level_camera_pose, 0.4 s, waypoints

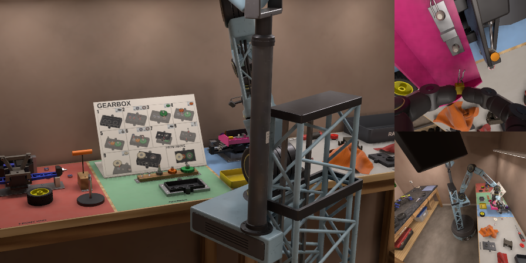R 268 690 2328, 31 95 10, 7 -13 99, 7, tips 0 -17 158, 30 123 159, 0 13 160, -30 116 163. Base. Camera 1720, 0 29 96, 100 0 0
R567673832531595510507487599007t500500500i500500500m500500500r500500500 B500500500

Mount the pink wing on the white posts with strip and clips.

R567673832531594512506486599000t500508496i500502498m500489494
